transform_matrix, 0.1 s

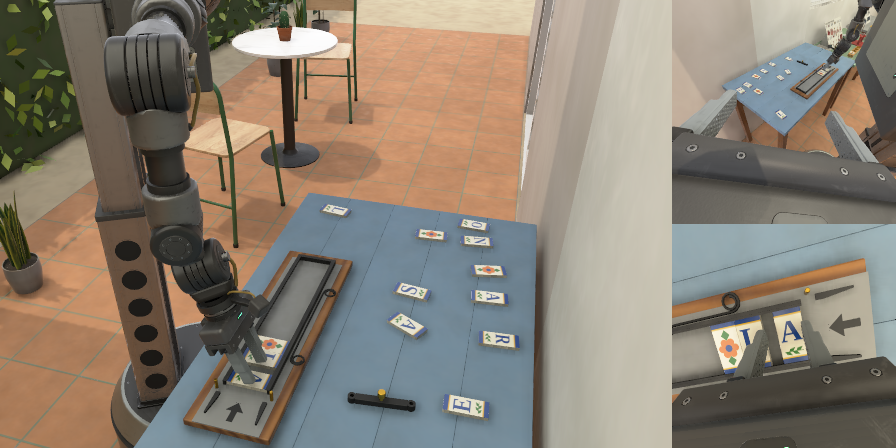R 136 -677 49, 31 -18 -93, -49 -87 0, 42. L 340 257 495, 16 -93 -33, -98 -11 -17, 110. Camera 102 -1443 798, 19 83 -53, 97 -23 0
right matrix: 0.816 -0.490 0.308 0.136 -0.457 -0.872 -0.177 -0.677 0.355 0.003 -0.935 0.049; gripper: 0.042
left matrix: -0.121 -0.980 0.159 0.340 -0.350 -0.108 -0.930 0.257 0.929 -0.168 -0.330 0.495; gripper: 0.110

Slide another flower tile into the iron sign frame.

right matrix: 0.816 -0.488 0.309 0.168 -0.456 -0.873 -0.174 -0.651 0.355 0.001 -0.935 0.067; gripper: 0.056
left matrix: -0.120 -0.980 0.161 0.340 -0.350 -0.110 -0.930 0.258 0.929 -0.168 -0.330 0.495
